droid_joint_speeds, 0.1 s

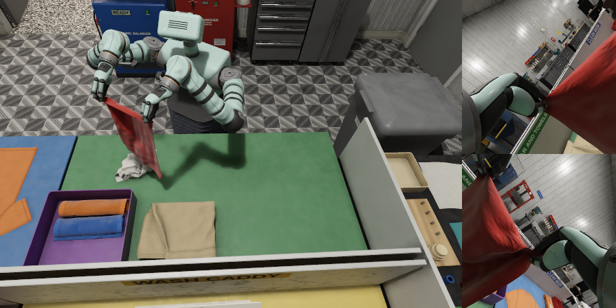R joints 114 38 -39 86 80 -109 72, 609 -20 1265, 53 0 -85, 80 34 50, 1, tips 14 33 103, 18 46 104, 4 48 104. L joints 101 53 -24 97 84 -120 80, 610 183 1264, 53 0 -85, -85 4 -53, 0, tips 13 -34 103, 18 -46 104, 3 -46 104. Torso joints 162. Base. Camera 1039 682 1953, -53 -24 -81, -47 88 5

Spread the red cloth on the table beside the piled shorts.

[-0.15, 0.18, 0.09, 0.13, 0.02, 0.07, -0.13, 0.99, 0.000, 0.000, 0.000, 0.000, 0.000, 0.000, 0.000, 0.000, 0.000, 0.03, -0.15, -0.10, -0.07, -0.15, 0.05, 0.03, 1.00, 0.000, 0.000, 0.000, 0.000, 0.000, 0.000, 0.000, 0.000, 0.000, 0.000, 0.000, 0.000, 0.00]
